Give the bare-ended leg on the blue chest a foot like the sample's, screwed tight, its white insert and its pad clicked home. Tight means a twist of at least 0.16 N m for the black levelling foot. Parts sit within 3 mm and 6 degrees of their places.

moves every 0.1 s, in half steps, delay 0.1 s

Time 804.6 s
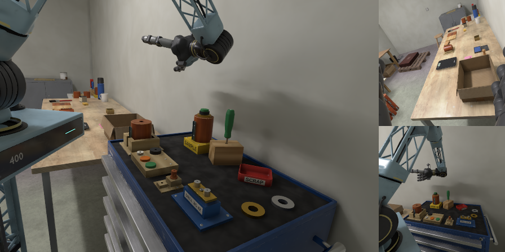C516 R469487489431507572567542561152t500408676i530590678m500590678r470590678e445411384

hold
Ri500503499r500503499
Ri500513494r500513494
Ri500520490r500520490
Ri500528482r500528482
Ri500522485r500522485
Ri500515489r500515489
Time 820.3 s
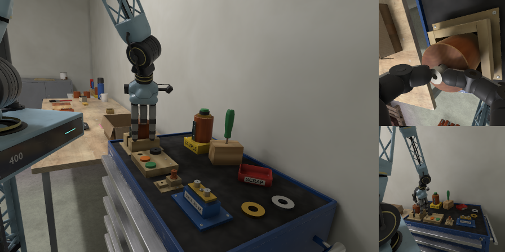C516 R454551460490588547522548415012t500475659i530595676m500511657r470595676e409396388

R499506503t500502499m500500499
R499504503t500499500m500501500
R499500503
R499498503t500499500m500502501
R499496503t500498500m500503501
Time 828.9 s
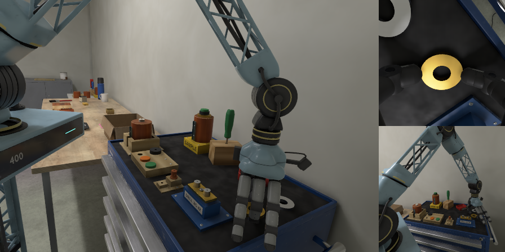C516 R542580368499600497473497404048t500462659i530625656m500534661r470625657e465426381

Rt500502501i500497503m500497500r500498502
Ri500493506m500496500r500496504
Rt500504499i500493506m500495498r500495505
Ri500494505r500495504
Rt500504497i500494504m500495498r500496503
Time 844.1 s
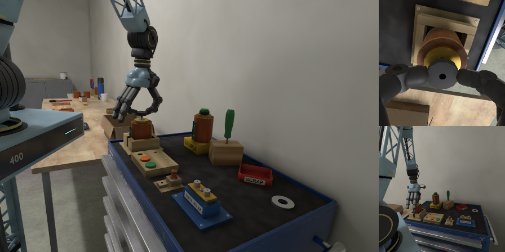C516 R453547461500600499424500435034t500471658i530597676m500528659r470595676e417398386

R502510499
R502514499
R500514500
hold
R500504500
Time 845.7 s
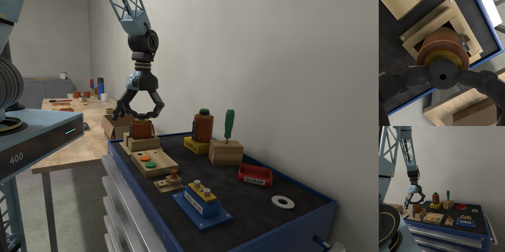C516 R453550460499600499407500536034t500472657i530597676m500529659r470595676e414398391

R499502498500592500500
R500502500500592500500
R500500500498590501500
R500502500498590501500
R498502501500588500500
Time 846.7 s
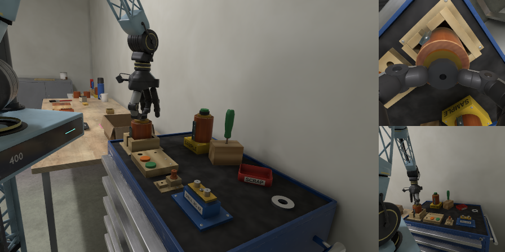C516 R452550461499600501536500593034t500471657i530597676m500529659r470595676e408397396

R500502500500588500500
R500502500500588500500
R500502500500586500500
R500502500500584500500
R500502500500584500500
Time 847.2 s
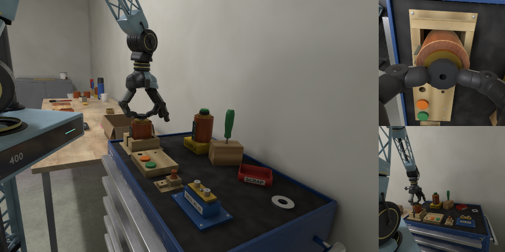C516 R452550461500600501595500532034t500471657i530597676m500529659r470595676e405396397

R500502500500584500500
R500502500500584500500
R500502500500586500500
R500502500500586500500
R500502500500584500500
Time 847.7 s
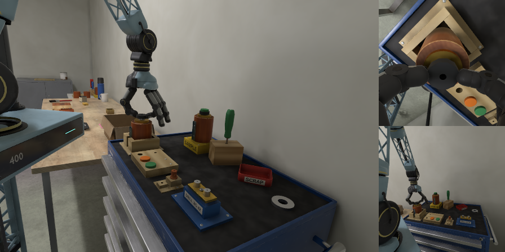C516 R452551461501600501589500455034t500472657i530597676m500529659r470595676e403396399

R500502500500584500500
R502502499500584500500
R502502499500584500500
R502502499500584500500
R502502499500584500500
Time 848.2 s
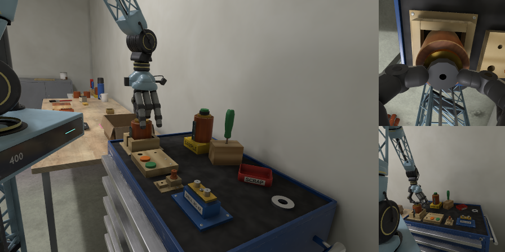C516 R452551461501600500532500405034t500471657i530597676m500529659r470595676e401396401

R502502499500584500500
R502502499500578500500
R502502499500566500500
R500502500500546500500
hold
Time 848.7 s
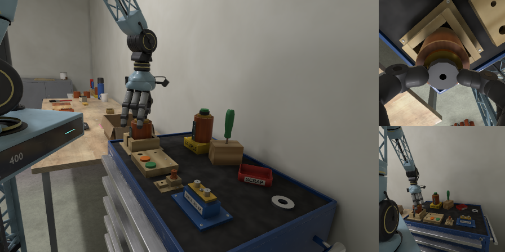C516 R453551461501600500475500403034t500471657i530597676m500529659r470595676e400397403

R500502500500504500500
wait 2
Rt500504499m500494499
Rt500499500m500499500
R499500498501494502500m500501500
R499500498501488502500t500499500
R501500497500474500500t500499500m500501500
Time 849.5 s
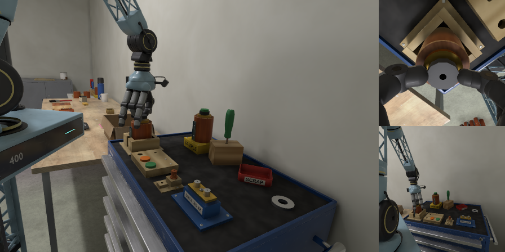C516 R453551461500600500477500403036t500470658i530597676m500530659r470595676e400397403

R500500496500458500500t500499500m500501500
R499500496501438502500t500498500m500502500
R499500498501422502500t500498500
R500500500500414500500m500501500
R500500500500412500500m500499500
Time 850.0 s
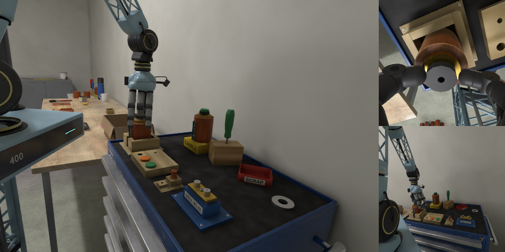C516 R453551461500600500528500404041t500468657i530597676m500532659r470595676e402397401

R500498500500412500500
R500498500500412500500
R500500500500412500500
R500500500500412500500t500501499
R500500500500412500500
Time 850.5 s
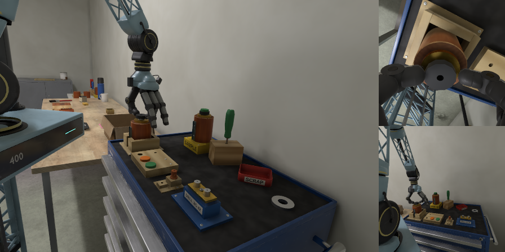C516 R453550461500600500589500455041t500467658i530597676m500531659r470595676e404397400

R500500500500412500500
R500500500500412500500
R500500500501414502500t500502500
R499500498501414502500
R502500499500412500500
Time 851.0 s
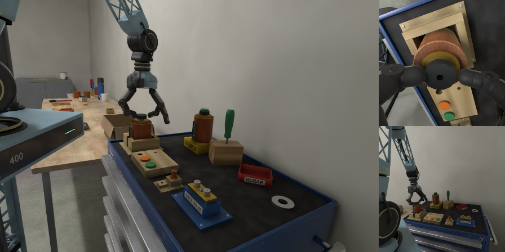C516 R452550461500600500594500534040t500467657i530597676m500531659r470595676e406397398

R500500500500412500500
R500500500500412500500
R500500500500412500500
R500500500500412500500e503500497
R500500500500412500500
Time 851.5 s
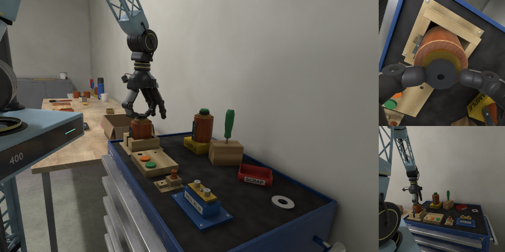C516 R452550461500600500540500592040t500468657i530597676m500531659r470595676e408397396

R498500501500412500500
R499500498500412500500
R499500498500412500500
R499500498500412500500
R500500500498412501500
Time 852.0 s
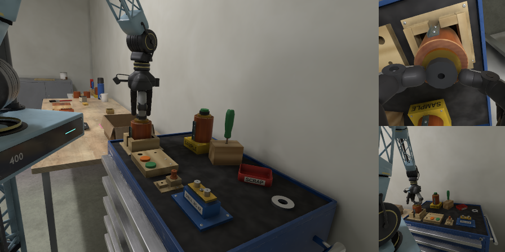C516 R452550461501600500453500588040t500468657i530597676m500531659r470595676e410397394

R500500500498412501500
R500500500500412500500
R499500498501414502500
R499500498500412500500
R500500500500412500500
